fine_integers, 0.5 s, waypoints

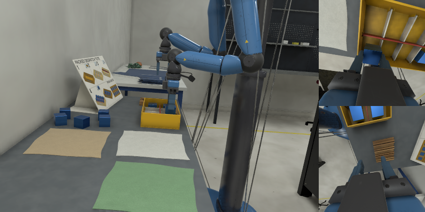R 307 -243 1002, 0 0 -100, 100 1 0, 53. L 269 125 900, 0 0 -100, 1 -100 0, 48. Base. Camera 347 1302 1193, -2 -97 -25, -100 0 7
30677,-24255,100210,-22081,-22331,-48,5267,26872,12496,89965,-31397,-167,-34,4767,0,0,0

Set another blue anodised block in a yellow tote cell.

30681,-24262,100207,-22082,-22333,-57,5267,26897,12512,88729,-31399,-165,-45,3769,19,15,-1
